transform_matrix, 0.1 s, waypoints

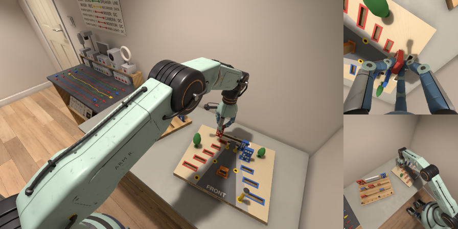R 649 -79 125, -5 0 -100, 99 9 -5, 7, tips 0 -21 146, 6 4 145, -6 4 145. Base. Camera 99 -220 683, 57 47 -67, 62 -79 -3
matrix: -0.092 0.995 -0.049 0.649 0.996 0.092 0.000 -0.079 0.004 -0.049 -0.999 0.125; gripper: 0.007; thumb: 0.000 -0.021 0.146; index: 0.006 0.004 0.145; middle: -0.006 0.004 0.145
base: 0.000 0.000 0.000

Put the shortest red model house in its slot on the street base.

matrix: -0.134 0.990 -0.051 0.662 0.991 0.134 -0.007 -0.108 0.000 -0.052 -0.999 0.104; gripper: 0.000; thumb: 0.000 -0.009 0.140; index: -0.007 -0.005 0.136; middle: 0.007 -0.004 0.136
